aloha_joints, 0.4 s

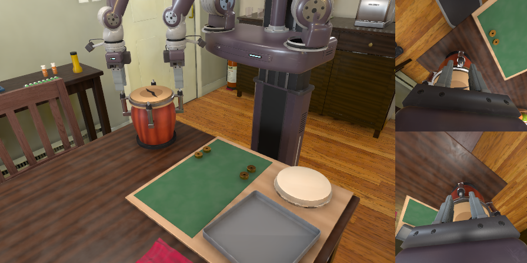R joints 11 33 24 90 0 32 -152, 471 -268 233, 1 0 -100, -63 -78 -1, 38. L joints -53 31 29 87 0 33 14, 309 -139 231, 0 1 -100, 63 78 0, 38. Torso joints 815. Base. Camera 893 633 597, -56 -65 -51, -75 66 -3
[-0.923, 0.537, 0.507, 1.526, -0.002, 0.579, 0.248, 0.40, 0.187, 0.583, 0.416, 1.575, -0.003, 0.553, -2.645, 0.40, 0.815, 0.000, 0.000, 0.000]

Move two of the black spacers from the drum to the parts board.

[-0.922, 0.601, 0.535, 1.497, 0.000, 0.510, 0.245, 0.40, 0.187, 0.655, 0.441, 1.540, -0.002, 0.494, -2.645, 0.40, 0.814, 0.000, 0.000, 0.000]
